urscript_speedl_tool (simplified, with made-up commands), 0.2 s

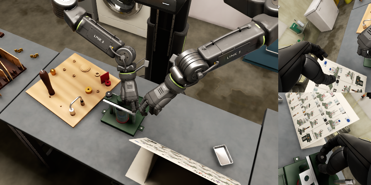R -7 813 536, 0 100 0, 17 0 -99, 29, tips 8 20 104, 20 59 105, 8 63 106, -8 36 47, -18 35 43. L 60 664 424, 0 100 0, 92 0 39, 50, tips 12 -8 104, 20 -70 106, 5 -71 105, -8 -34 56, -18 -33 50. Base. Camera 985, 2 81 59, 100 -2 0

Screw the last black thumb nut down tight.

right: speedl(in_tool([0.000, 0.000, 0.000, 0.00, 0.00, 0.00]), a=5)
right: rq_move(130)
right: set_thumb([0.011, 0.003, 0.005])
right: set_index([-0.003, 0.009, 0.000])
right: set_middle([-0.006, -0.012, 0.000])
right: set_ring([0.000, -0.010, 0.022])
right: set_little([0.005, -0.007, 0.013])
left: speedl(in_tool([0.000, 0.000, 0.000, 0.00, 0.00, 0.00]), a=5)
left: rq_move(98)
left: set_thumb([0.000, 0.000, 0.000])
left: set_index([0.000, 0.000, 0.000])
left: set_middle([0.000, 0.000, 0.000])
left: set_ring([0.000, 0.000, 0.000])
left: set_little([0.000, 0.000, 0.000])
set_base([0.000, 0.000, 0.00])
